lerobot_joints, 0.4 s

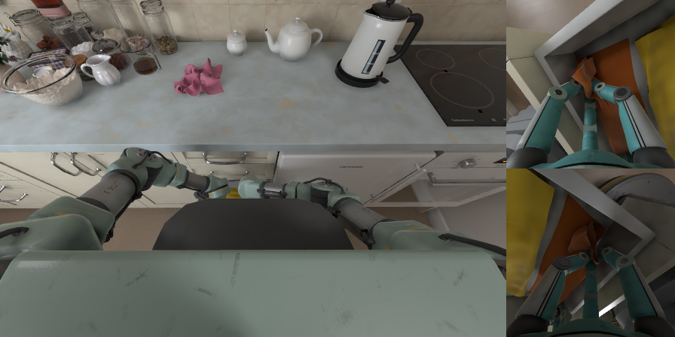R joints 38 3 -92 60 79 -82 -92, 320 12 530, -22 0 -98, -98 0 22, 0, tips 0 -3 148, 9 8 148, -5 4 148. L joints 55 16 -127 73 -127 69 59, 318 190 531, -23 27 -94, 97 7 -22, 1, tips 0 7 147, 8 -5 147, -8 -6 148. Torso joints 368. Base. Head 0 60. Camera 92 1 1386, 50 0 -87, 0 -100 0
{"right_j1.pos": 38.3, "right_j2.pos": 2.9, "right_j3.pos": -91.9, "right_j4.pos": 60.3, "right_j5.pos": 79.4, "right_j6.pos": -81.5, "right_j7.pos": -92.2, "right_grip.pos": 0, "right_thumb_x.pos": 0.0, "right_thumb_y.pos": -3.4, "right_thumb_z.pos": 147.6, "right_index_x.pos": 9.2, "right_index_y.pos": 7.8, "right_index_z.pos": 147.9, "right_middle_x.pos": -5.5, "right_middle_y.pos": 4.2, "right_middle_z.pos": 147.9, "left_j1.pos": 55.4, "left_j2.pos": 15.8, "left_j3.pos": -127.5, "left_j4.pos": 72.9, "left_j5.pos": -127.2, "left_j6.pos": 68.9, "left_j7.pos": 58.6, "left_grip.pos": 1, "left_thumb_x.pos": 0.0, "left_thumb_y.pos": 7.1, "left_thumb_z.pos": 147.5, "left_index_x.pos": 7.6, "left_index_y.pos": -5.3, "left_index_z.pos": 147.2, "left_middle_x.pos": -8.1, "left_middle_y.pos": -5.7, "left_middle_z.pos": 148.2, "t1.pos": 368.4, "forward.pos": 0.0, "left.pos": 0.0, "turn_left.pos": 0.0, "pan.pos": -0.1, "tilt.pos": 59.9}

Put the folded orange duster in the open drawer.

{"right_j1.pos": 38.2, "right_j2.pos": 2.0, "right_j3.pos": -92.0, "right_j4.pos": 57.2, "right_j5.pos": 75.9, "right_j6.pos": -78.2, "right_j7.pos": -94.5, "right_grip.pos": 39, "right_thumb_x.pos": 0.0, "right_thumb_y.pos": 32.2, "right_thumb_z.pos": 118.3, "right_index_x.pos": -30.9, "right_index_y.pos": -18.5, "right_index_z.pos": 104.4, "right_middle_x.pos": 33.0, "right_middle_y.pos": -19.0, "right_middle_z.pos": 103.5, "left_j1.pos": 53.8, "left_j2.pos": 14.8, "left_j3.pos": -127.5, "left_j4.pos": 69.7, "left_j5.pos": -128.6, "left_j6.pos": 67.1, "left_j7.pos": 58.6, "left_grip.pos": 37, "left_thumb_x.pos": 0.0, "left_thumb_y.pos": -28.6, "left_thumb_z.pos": 119.4, "left_index_x.pos": -30.5, "left_index_y.pos": 17.5, "left_index_z.pos": 106.0, "left_middle_x.pos": 33.6, "left_middle_y.pos": 19.3, "left_middle_z.pos": 103.4, "t1.pos": 368.4, "forward.pos": -0.1, "left.pos": 0.0, "turn_left.pos": 0.0, "pan.pos": -0.1, "tilt.pos": 59.9}
